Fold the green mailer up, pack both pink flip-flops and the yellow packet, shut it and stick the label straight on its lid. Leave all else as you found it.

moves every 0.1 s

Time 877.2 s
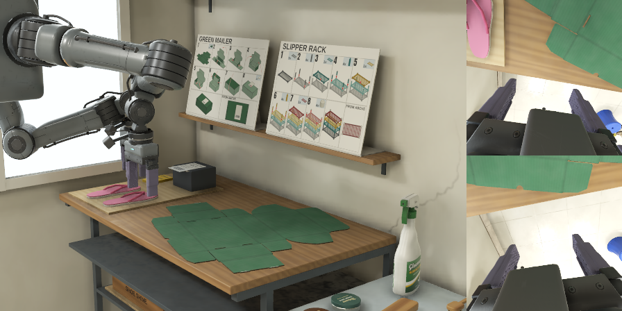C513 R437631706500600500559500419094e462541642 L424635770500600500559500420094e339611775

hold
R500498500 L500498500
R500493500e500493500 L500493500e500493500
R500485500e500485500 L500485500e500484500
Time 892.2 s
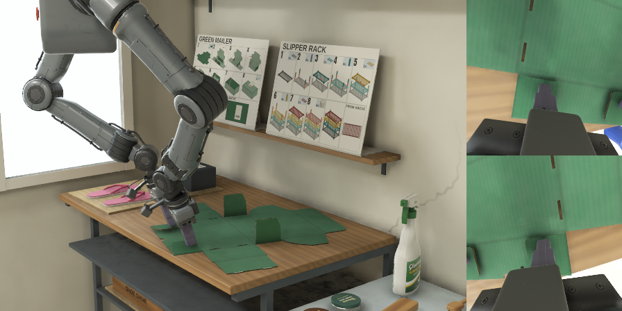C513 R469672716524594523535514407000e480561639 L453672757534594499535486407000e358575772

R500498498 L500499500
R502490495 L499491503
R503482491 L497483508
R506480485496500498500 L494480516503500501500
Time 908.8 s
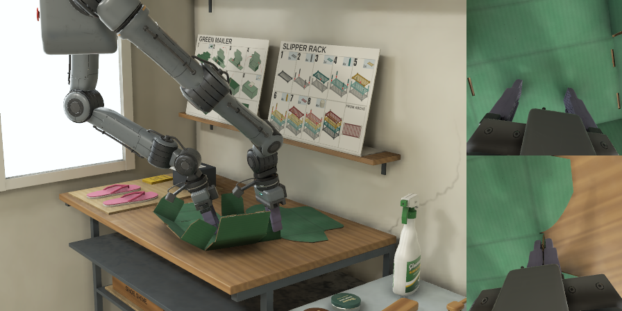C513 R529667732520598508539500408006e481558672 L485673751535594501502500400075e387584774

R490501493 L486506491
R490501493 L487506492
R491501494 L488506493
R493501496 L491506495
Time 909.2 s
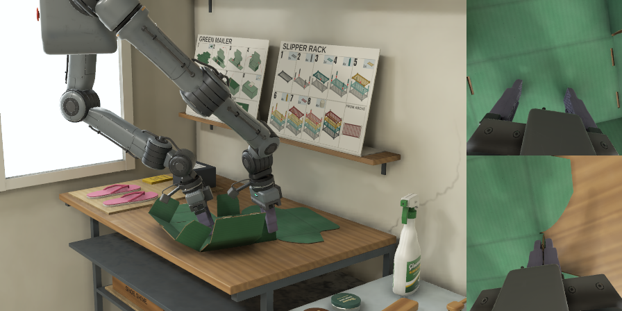C513 R525667729520598508539500408006e481559666 L481673748535594501502500400075e384583774

L494506497
hold
hold
R499501499500500501500 L496507498
L496508498
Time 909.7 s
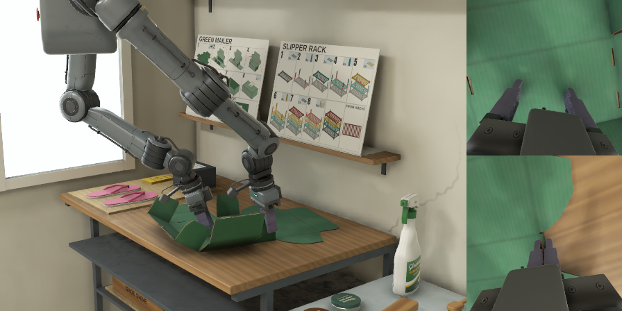C513 R525667729519598508539500408006e481559666 L481673748535594501502500400075e384583774

R497498498500500500500e504498496
R494494497e504498488
R489490494501500500500e504500480
R484487494501499500500
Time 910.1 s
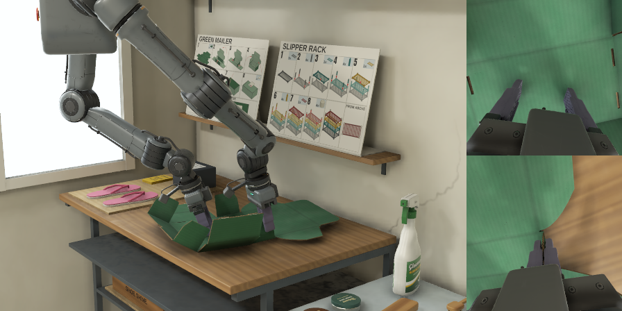C513 R523665727522597509538500407007e482559661 L480673747535594500501500400075e384583774

R480487493500499500500 L497509500
R475488492501499500500
R471491491501498500500
R469495490501498500500
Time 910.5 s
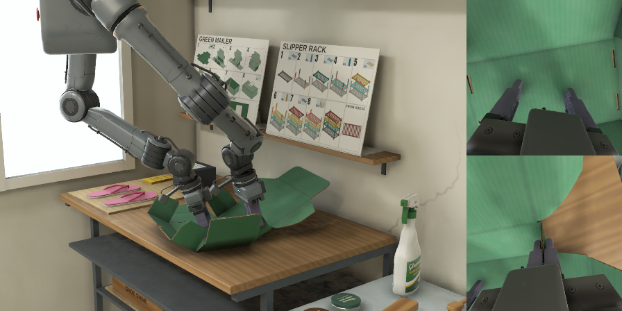C513 R514661723526596510537500407007e481561648 L480673747534594500501500400075e384583774

R468501491501498500500
R467506491501497500500e495503484
R469512491500497501500e496503489
R472516491500498501500
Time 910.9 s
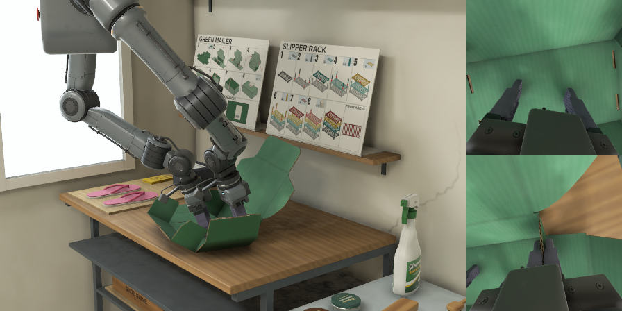C513 R505662720530595512537501407007e479562640 L480673747534594500501500400075e384583774

R477519493499498501500
R482520494499498501500 L498507503
R488519497 L498501502
R493517499 L497493504500498500500
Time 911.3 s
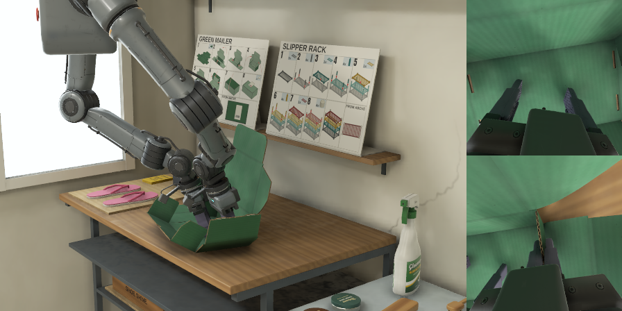C513 R499665717531594513537500407007e477563638 L480673747534594501502500400075e384583774

R498514501 L495481509500492499500
L494472516501486498500
L491471517501483498500
L490472517501483497500
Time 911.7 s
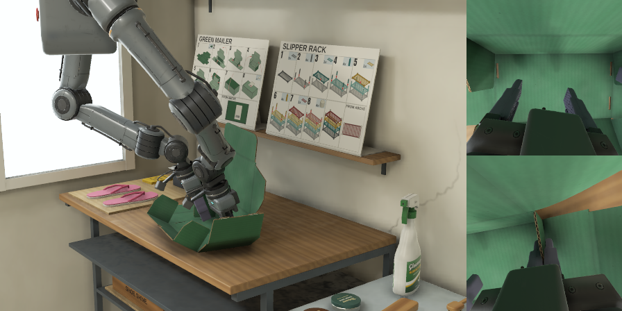C513 R498667718530594513538500408006e477564639 L477663752536593507519500402075e378582776

L486473522501484496500
L481476527501486495500
L474485533502491494500
L469494533504497493500
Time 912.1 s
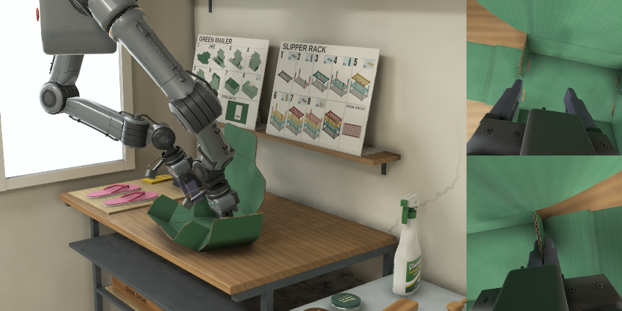C513 R498667718530595513538500408006e477564639 L469653764540590516539499408075e367579781

L463504524504499492500
L461512513504500492500e468481516
R500507499499499501500 L467523506503500493500
L478532503503500495500
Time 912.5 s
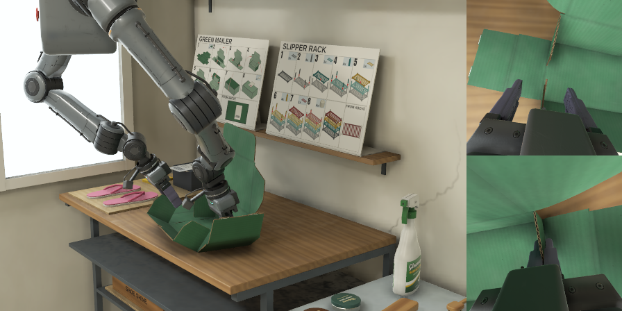C513 R498667718530594513538500408006e477564638 L452660771551583521539500408075e354571788

L490536500502500497500
L500533501
L513516507499500502500
L523499512498500505500
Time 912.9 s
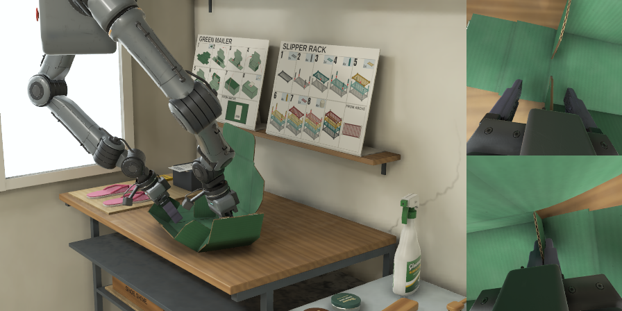C513 R498668718530594513539500408006e477564639 L454670772551583522539500408075e358574786

L526497512497500507500
L524502511496500509500
L521505510496500509500
L521507510497500508500
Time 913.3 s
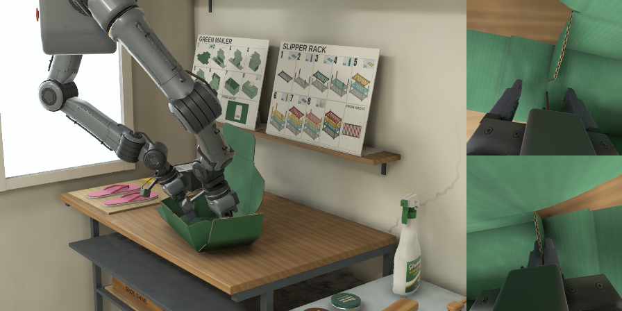C513 R498668718530594513538500408006e477564638 L464670776540590517539500408075e365577787

L518508509497500507500
L515507507498501505500
L509504504
hold
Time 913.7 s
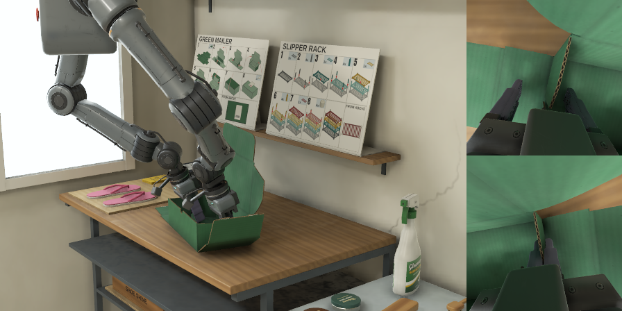C513 R498668718530594513539500408006e477564638 L470673778535593514539500408075e372579786

L500500501
hold
L500500501500500500460
R499507500 L500501500500500500460
